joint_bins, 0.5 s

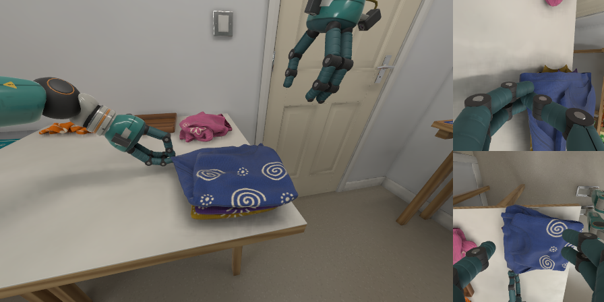R joints 73 64 -47 97 -89 93 47, 494 -232 1022, 9 18 -98, -100 0 -9, 79, tips 0 -48 146, 12 47 147, -12 47 147. L joints 63 36 -56 60 -71 53 -75, 586 48 847, 14 -73 -67, -6 -68 73, 0, tips 0 0 141, 12 -2 143, -12 -7 145. Torso joints 487. Base. Head -12 30. Camera 197 -19 1069, 85 -18 -50, -21 -98 0

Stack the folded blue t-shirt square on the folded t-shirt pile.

128 128 128 128 128 128 128 160 128 128 128 128 128 128 128 128 128 127 133 130 129 131 132 125 0 128 128 128 128 128 128 128 128 128 128 128 128 128 128 128
